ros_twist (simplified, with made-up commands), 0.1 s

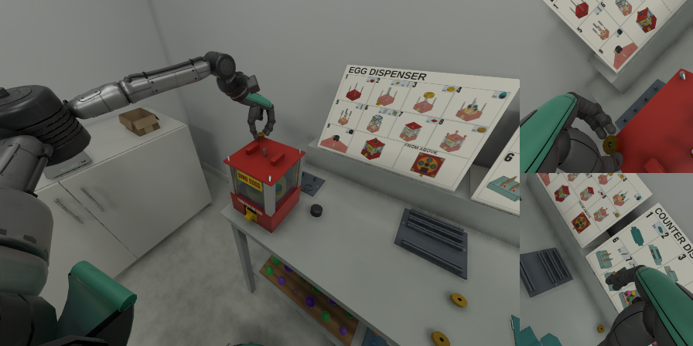R 458 -439 1087, -1 1 -100, 96 26 -1, 96, tips 15 -12 123, 24 106 124, 6 106 126, -10 41 66, -22 39 60. L 604 264 1026, -3 1 -100, -89 46 4, 25, tips 16 -25 125, 23 -63 125, 6 -65 125, -10 -43 56, -22 -42 51. Base. Head 25 34. Camera 133 38 1308, 68 35 -65, 42 -91 -5

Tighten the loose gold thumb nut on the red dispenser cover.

right_twist: {linear: {x: 0.000, y: 0.000, z: 0.000}, angular: {x: 0.00, y: 0.00, z: 0.00}}
right_gripper: {position: 0.096}
right_thumb: {thumb_x: 0.000, thumb_y: 0.000, thumb_z: 0.000}
right_index: {index_x: 0.000, index_y: 0.000, index_z: 0.000}
right_middle: {middle_x: 0.000, middle_y: 0.000, middle_z: 0.000}
right_ring: {ring_x: 0.000, ring_y: 0.000, ring_z: 0.000}
right_little: {little_x: 0.000, little_y: 0.000, little_z: 0.000}
left_twist: {linear: {x: 0.000, y: 0.004, z: -0.002}, angular: {x: 0.05, y: -0.01, z: 1.91}}
left_gripper: {position: 0.024}
left_thumb: {thumb_x: -0.007, thumb_y: 0.009, thumb_z: 0.005}
left_index: {index_x: 0.000, index_y: 0.000, index_z: 0.000}
left_middle: {middle_x: 0.000, middle_y: 0.000, middle_z: 0.000}
left_ring: {ring_x: 0.000, ring_y: 0.000, ring_z: 0.000}
left_little: {little_x: 0.000, little_y: 0.000, little_z: 0.000}
cmd_vel: {linear: {x: 0.000, y: 0.000}, angular: {z: 0.00}}
head: {pan: 0.00, tilt: 0.00}
